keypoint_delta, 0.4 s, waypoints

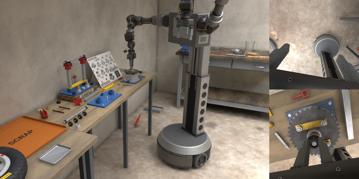R -32 626 2359, 0 100 0, 45 0 89, 21. L 334 245 1664, 0 100 0, -53 0 85, 110. Base. Camera 785, 0 35 94, 100 0 0

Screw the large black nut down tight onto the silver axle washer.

R500501500493500487506500513 L500500500 B500500500
